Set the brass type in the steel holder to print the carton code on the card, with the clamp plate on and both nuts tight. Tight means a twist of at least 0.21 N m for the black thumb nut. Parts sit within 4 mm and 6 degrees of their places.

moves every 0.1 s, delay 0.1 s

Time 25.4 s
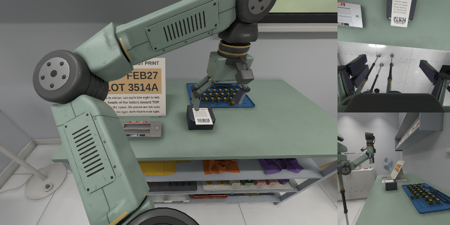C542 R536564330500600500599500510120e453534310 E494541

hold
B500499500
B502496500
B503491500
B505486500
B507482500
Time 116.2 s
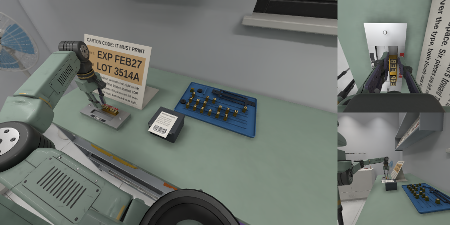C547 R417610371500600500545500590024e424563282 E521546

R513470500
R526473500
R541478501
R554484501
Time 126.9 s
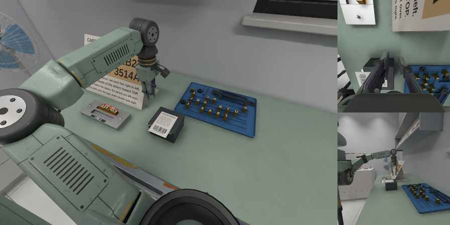C547 R484595365499600500545500590024e432550290 E521546

R566500493
R565501493
R566502493
R567505493
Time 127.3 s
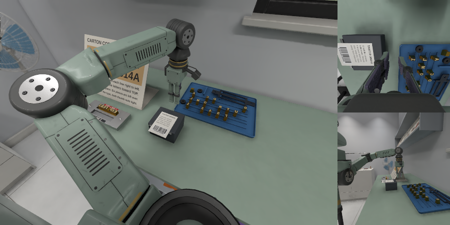C547 R511595362499600500544500590024e442546302 E521546

R566510493500499499500
R565514493e536512534
R566518493e540517535
R566521493
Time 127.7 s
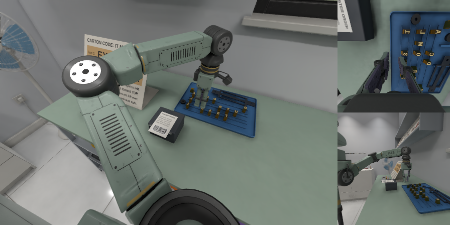C547 R539600359500600500544500590024e457546315 E521546

R557521494
R548520495
R535516497
R523512498
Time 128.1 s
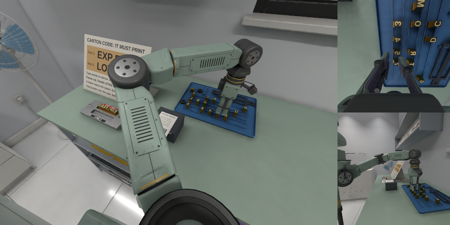C547 R562608356499600500544501590024e475550326 E521546

R511507499
R504503500
hold
hold
hold
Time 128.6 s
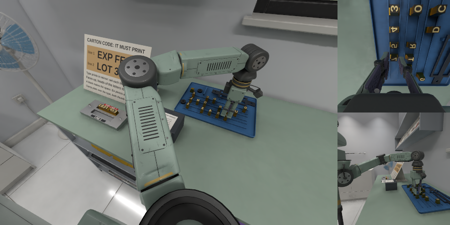C547 R566611356500600500544500590024e480552329 E521546

R499505501
R499510501
R500511500
R500508500
R500505500
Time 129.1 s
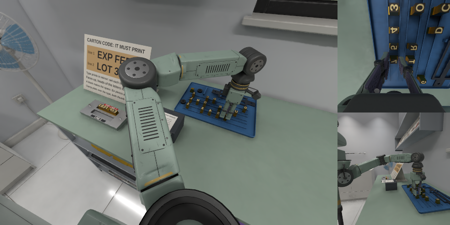C547 R566614356500600500544500590024e480553329 E521546

R500503500500500500490
hold
hold
hold
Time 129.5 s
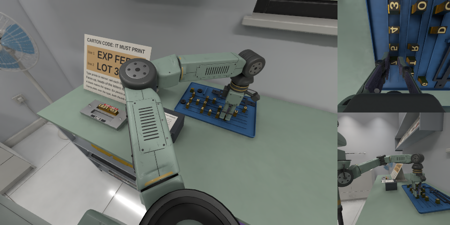C547 R566615356500600500544500590018e480554329 E521546

hold
R500500500500500500494
R500498500
R500486500
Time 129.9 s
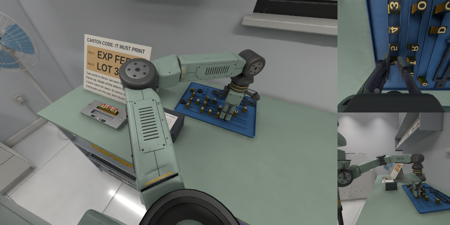C547 R566615356500600500544500590017e480554329 E521546

R500472500
R500466500
R498468500
R492472501
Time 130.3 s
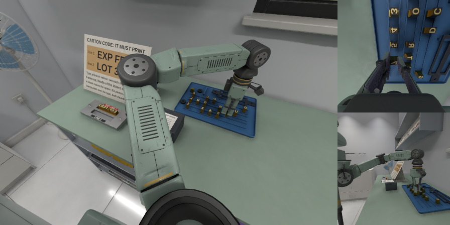C547 R566606356500600500544500590017e480550328 E521546

R482474502
R466479504
R453484506
R441490507
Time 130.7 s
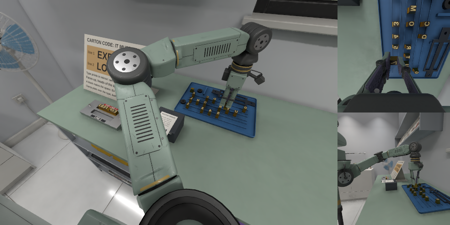C547 R559595357500600500544500590017e475545324 E521546

R434494508
R432497508
R432499508
R434500508
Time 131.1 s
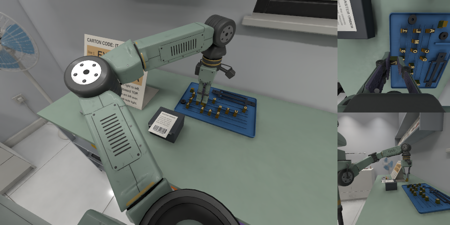C547 R532592360501600500544500590017e455547314 E521546

R433501508
R432500508
R432500508
R433500508
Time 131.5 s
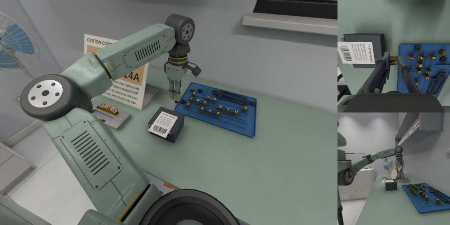C547 R504592363501600500544500590017e440551302 E521546

R433501509500501500500
R433501508e484495472
R434500508e489489475
R432501508e490496479
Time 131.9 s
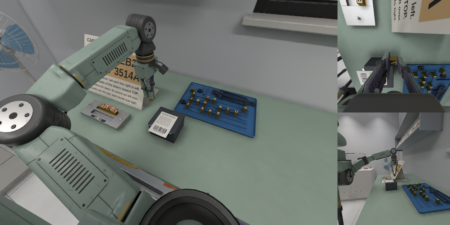C547 R477593367501600500545500589017e432553291 E521546

R432504508
R433509508
R432512509
R433516509
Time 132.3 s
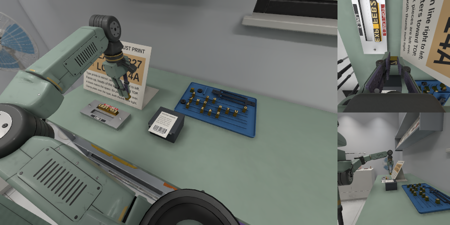C547 R448594370501600500545500589017e428554284 E521546

R435518508
R442518507
R450517507
R465514506
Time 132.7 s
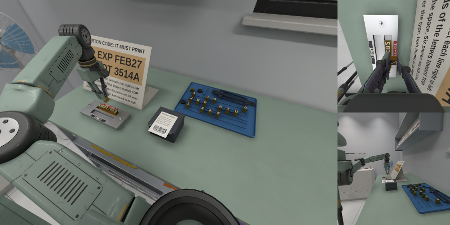C547 R421601373502600499544500590017e427559285 E521546

R477511504
R489506503
R496502502
hold
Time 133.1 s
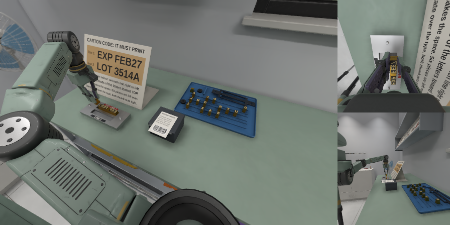C547 R410606375501600500545500590017e427561288 E521546

hold
hold
R500504499
R500509499
R500511499
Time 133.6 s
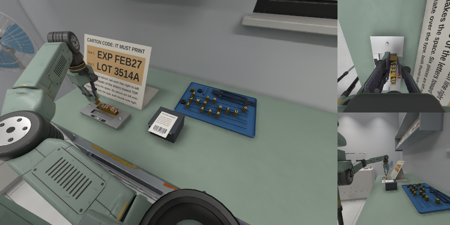C547 R410606375501600500545500590017e427561288 E521546

R501510500
R501508500
R500506500
R499504499
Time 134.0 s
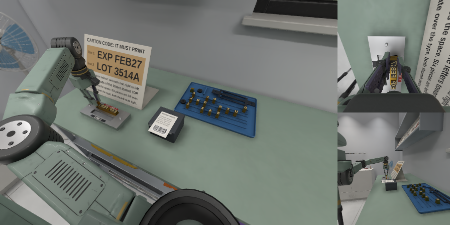C547 R410610375501600500545500590017e426563287 E521546

R499503499
R500503499
R500504499
R500505500
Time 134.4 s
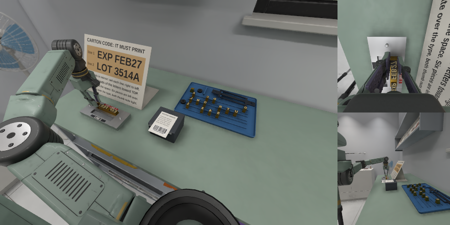C547 R410612374501600500545500590017e426564286 E521546

R500505500
R502503501
R503501501
hold
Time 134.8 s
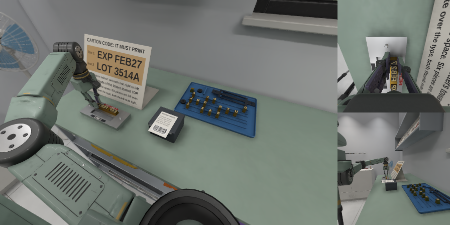C547 R410614374501600500544500590017e426565286 E521546

hold
R501501501
hold
R501501501500500500510
R501501501500500500506
hold
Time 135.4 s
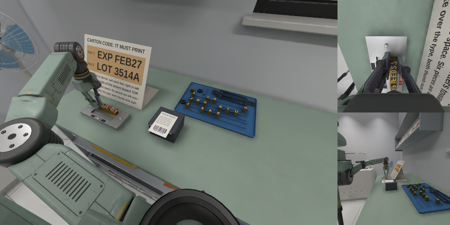C547 R410614374500600500545500589018e426565286 E521546

hold
hold
R500497500
R500493500
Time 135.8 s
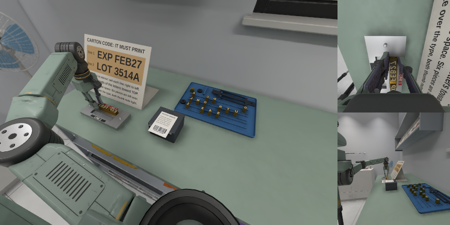C547 R411614375500600500545500589024e426565286 E521546

R500483500
R502473500
R508468498
R517471496
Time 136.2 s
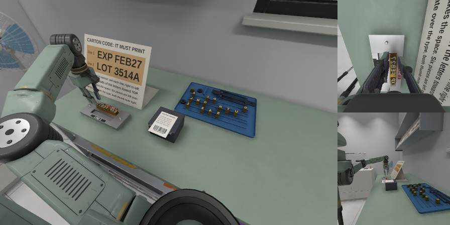C547 R411606374500600500545500590024e427562287 E521546

R531477493
R544481492
R555487490
R561492490
